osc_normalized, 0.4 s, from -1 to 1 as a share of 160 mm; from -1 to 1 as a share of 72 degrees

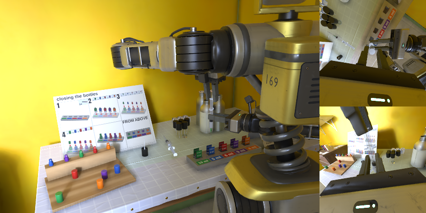R 346 74 943, 68 73 -1, 73 -68 0, 15. L 348 78 1019, 10 -15 -98, -85 -53 0, 26. Base. Camera -532 367 1293, 94 -9 -31, -11 -99 -4

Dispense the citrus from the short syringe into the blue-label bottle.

[0.002, -0.007, -0.161, 0.000, 0.000, 0.000, 1.00, 0.009, 0.005, -0.163, -0.003, 0.006, 0.000, 0.59, 0.000, 0.000, 0.000]
